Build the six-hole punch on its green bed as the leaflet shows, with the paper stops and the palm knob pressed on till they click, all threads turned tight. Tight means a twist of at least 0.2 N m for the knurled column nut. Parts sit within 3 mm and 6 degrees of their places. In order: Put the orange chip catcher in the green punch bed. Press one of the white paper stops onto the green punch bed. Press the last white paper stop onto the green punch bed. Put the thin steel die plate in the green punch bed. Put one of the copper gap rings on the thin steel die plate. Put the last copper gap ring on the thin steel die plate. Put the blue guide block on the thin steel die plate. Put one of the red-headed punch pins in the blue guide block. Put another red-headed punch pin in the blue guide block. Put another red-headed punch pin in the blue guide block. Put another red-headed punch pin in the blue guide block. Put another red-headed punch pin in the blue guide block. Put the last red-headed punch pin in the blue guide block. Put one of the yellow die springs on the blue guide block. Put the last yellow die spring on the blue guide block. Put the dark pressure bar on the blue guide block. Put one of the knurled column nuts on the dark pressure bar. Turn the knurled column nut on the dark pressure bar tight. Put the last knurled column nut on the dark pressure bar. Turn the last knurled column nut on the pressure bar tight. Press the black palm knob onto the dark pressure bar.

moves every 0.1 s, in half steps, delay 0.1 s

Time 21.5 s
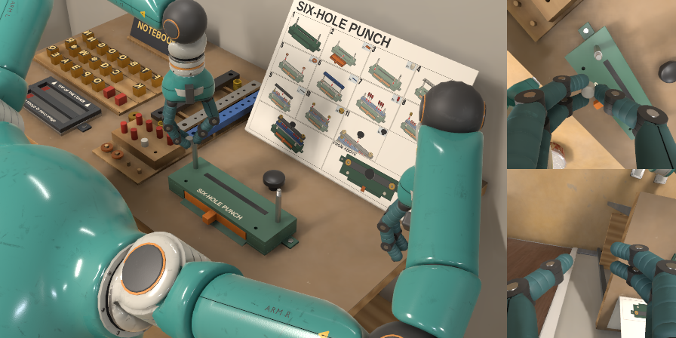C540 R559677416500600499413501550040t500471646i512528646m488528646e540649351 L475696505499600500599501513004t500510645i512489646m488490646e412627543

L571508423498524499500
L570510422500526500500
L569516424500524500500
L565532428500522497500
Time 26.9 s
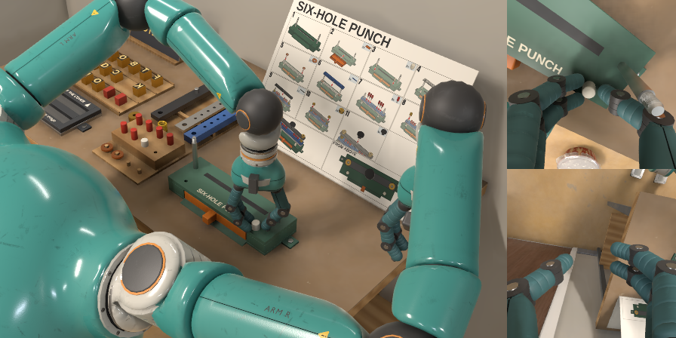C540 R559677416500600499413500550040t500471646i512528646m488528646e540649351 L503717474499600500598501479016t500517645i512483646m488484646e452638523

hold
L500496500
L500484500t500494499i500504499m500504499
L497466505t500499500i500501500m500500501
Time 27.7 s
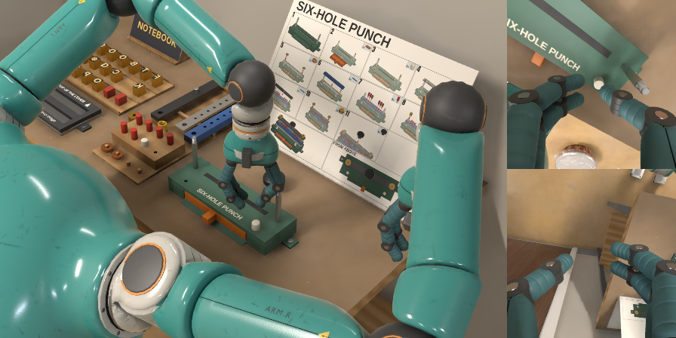C540 R560677416500600499413500550040t500471646i512528646m488528646e540649351 L497704480499600500599501485017t500518645i512484647m488484647e442631528

L431472576500480500500i500499500e412478555
L429480580500478500500e407484552
L427482579500476500500e404492550
L427482579499478502500e403498544
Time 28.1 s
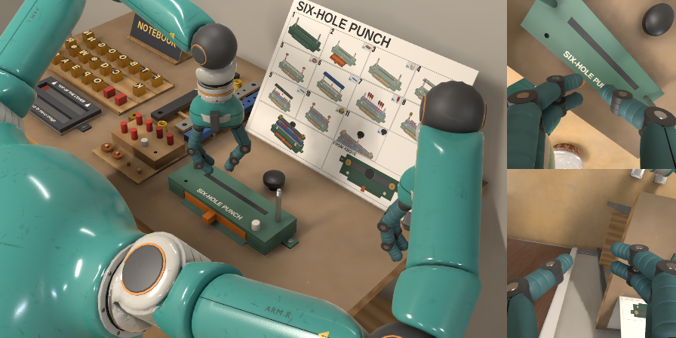C540 R559677416500600499413500550040t500471646i512528646m488528646e540649351 L482699497500600500600500501018t500518646i512483647m488483647e422628540

L426482580500478503500
L429482577502478501500
L429484577502478501500
L429490580500478500500
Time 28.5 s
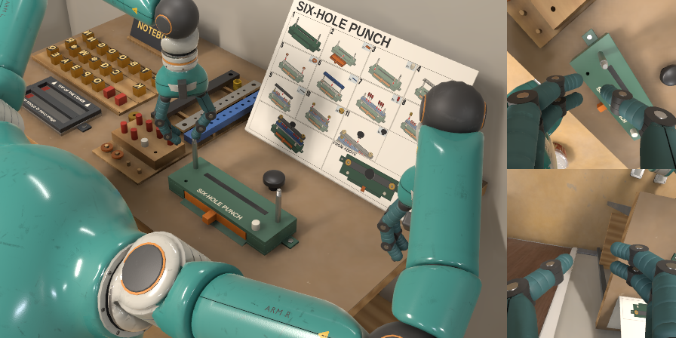C540 R559677416500600499413500550040t500471646i512528646m488528646e540649351 L468695511500600500599500516018t500518646i512483647m488483647e405628546

L428500581499476502500e398522513
L430516575500478503500
L437536568502480501500
L449554555502484501500
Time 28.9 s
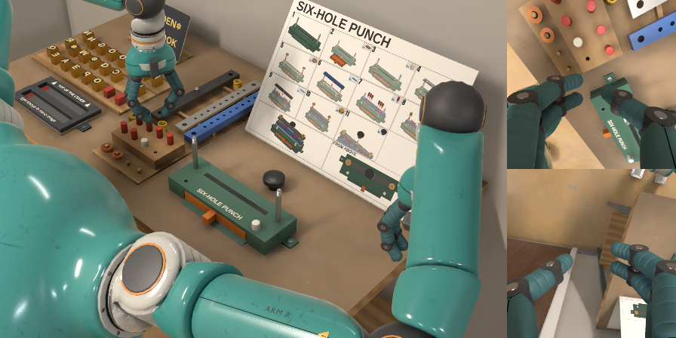C540 R559677416500600499413500550040t500471646i512528646m488528646e540649351 L451698529500600500594501534018t500518646i512483647m488483647e379636549

L469564537500490500500
L487560515500496500500
L497544505
L500526500
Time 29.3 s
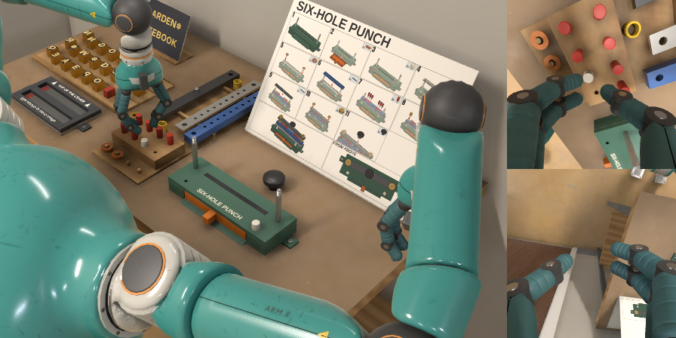C540 R560677416500600499413500550040t500471646i512528646m488528646e540649351 L447710534499600499592501538018t500518646i512483647m488483647e375641551

hold
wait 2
L500500500
hold
L500506500
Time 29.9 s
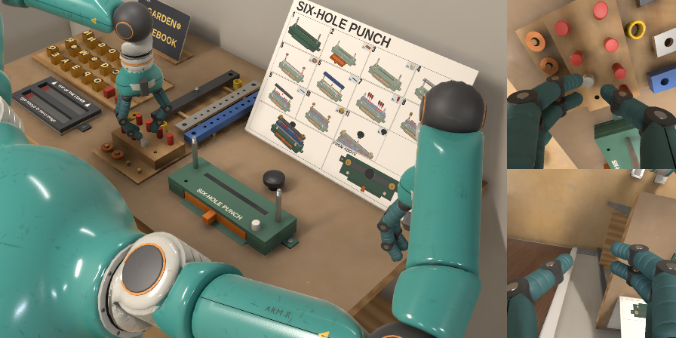C540 R559677416500600499413500550040t500471646i512528646m488528646e540649351 L446712534499600500592501538018t500518646i512483647m488483647e375642551

L500514500
L500520500
L498524499e504500501
L498522499
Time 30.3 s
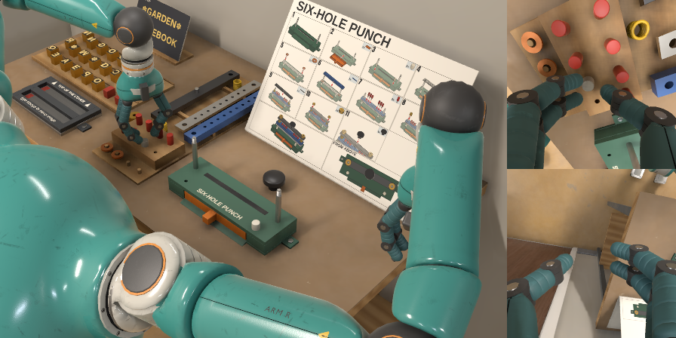C540 R559677416500600499413500550040t500471646i512528646m488528646e540649351 L446716534499600500592501538018t500518646i512483647m488483647e376642551

L500516500
L500510500
L500504500
hold
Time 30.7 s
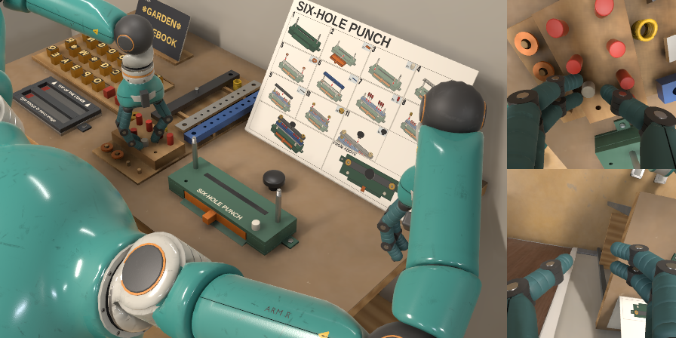C540 R559677416500600499413500550040t500471646i512528646m488528646e540649351 L446718534499600500592501538018t500518646i512483647m488483647e376643551

hold
Lt500495500i500505500m500505500
hold
Lt500495500i500505500m500505500
Lt500495500i500505500m500505500
Lt500495500i500505500m500505500
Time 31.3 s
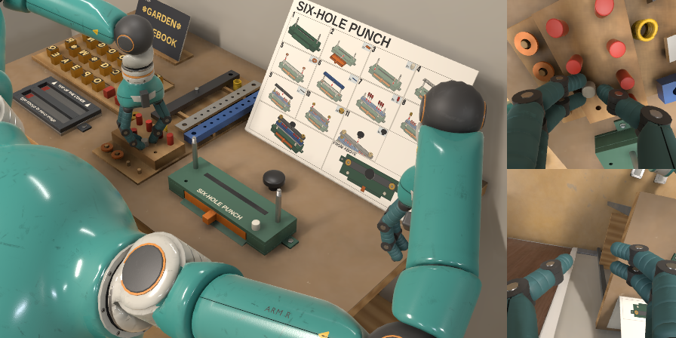C540 R559677416500600499413500550040t500471646i512528646m488528646e540649351 L446718534499600500592501538009t500513646i512487647m488488647e376643551

Lt500499500i500506500m500503500
Lt500496498i500503498m500503498
Lt500492496i500505497m500505497
Lt500488494i500507496m500508496
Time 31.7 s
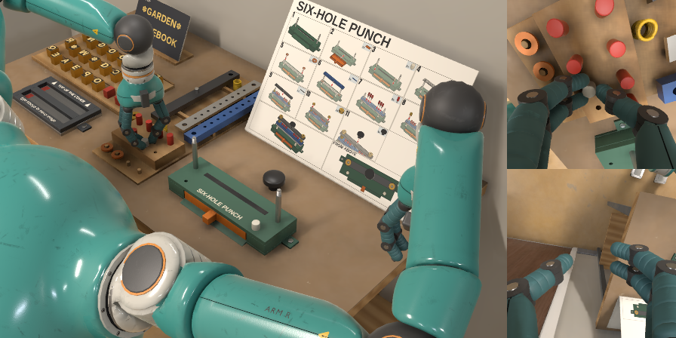C540 R559677416500600499413500550040t500471646i512528646m488528646e540649351 L446718534499600500592501538006t500513646i512490647m488490647e376643551

Lm500507497
Li500508497
Lt500490496m500507497
hold
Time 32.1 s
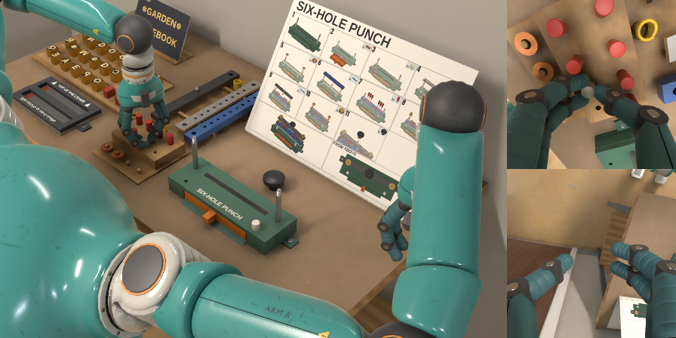C540 R559677416500600499413500550040t500471646i512528646m488528646e540649351 L446718534499600500592501538003t500510645i512489646m488490646e376643551

hold
L500488500
L503474495
L518460478
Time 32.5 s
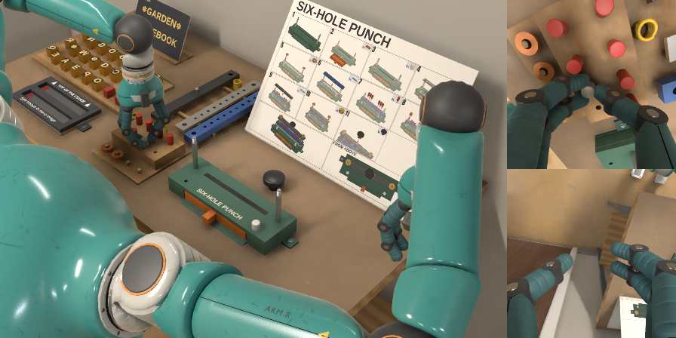C540 R559677416500600499413500550040t500471646i512528646m488528646e540649351 L446717534499600500592501538003t500510645i512489647m488490646e376643551

L534450458
L549444441
L557446430500498500500e578454487
L561452423e584452481
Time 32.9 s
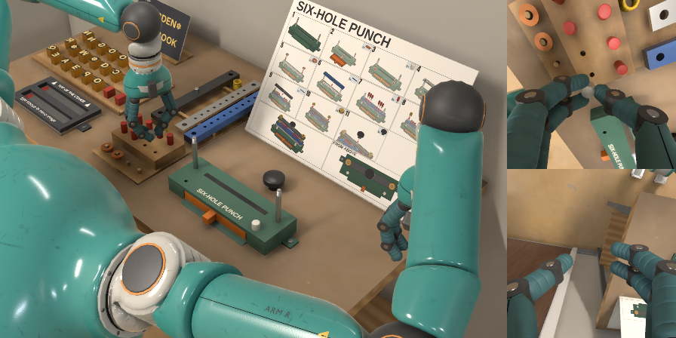C540 R559677416500600499413501550040t500471646i512528646m488528646e540649351 L453707526499600500592501538003t500510645i512489647m488490646e384638551

L561464423e587460478
L553498432499498502500
L544530445
L530556465
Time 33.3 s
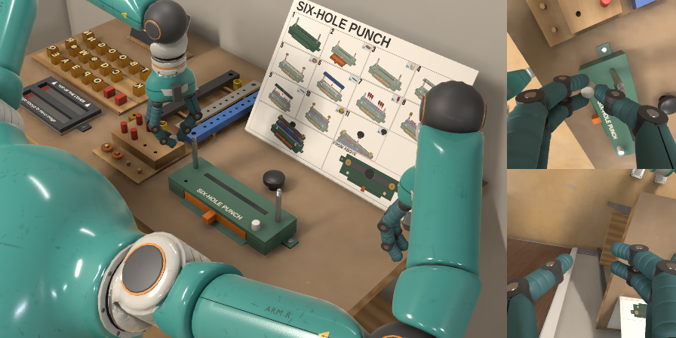C540 R559677416500600499413501550040t500471646i512528646m488528646e540649351 L466700511499600500592501539003t500510645i512489647m488490646e402629546

L513564485t500491496i500509496
L503552495
L498532499
L500514500
